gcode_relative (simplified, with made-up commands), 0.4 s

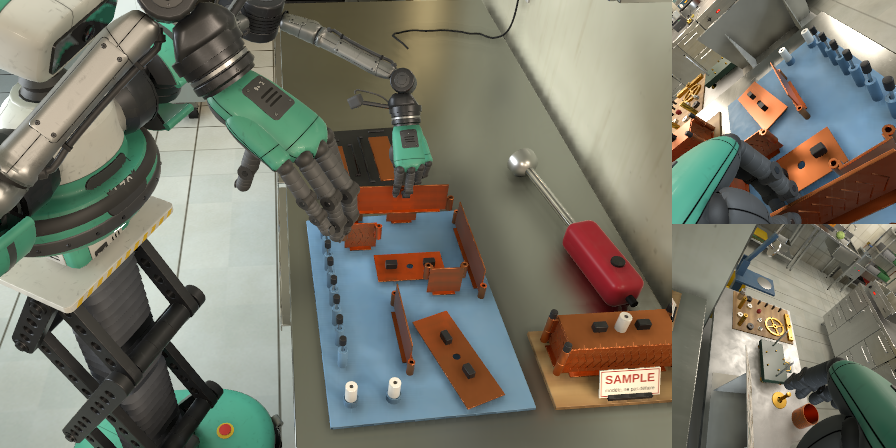R 480 -130 578, 0 0 -100, 100 0 0, 96, tips 15 -12 123, 21 106 124, 4 106 125, -13 107 122, -28 104 102. L 410 443 134, 0 0 -100, -55 84 0, 0, tips 15 -40 124, 25 -52 126, 6 -54 125, -10 -41 57, -21 -40 52. Base. Camera 720 -552 990, -31 67 -68, 90 43 1

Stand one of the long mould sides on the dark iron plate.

T2 G91 G1 X-28.3 Y41.3 Z49.6 A-0.4 B-0.4 C16.2 S0.0
T2 M100 (ring) 0.4 -1.7 -0.4
T2 M100 (little) -0.4 -1.1 -0.9
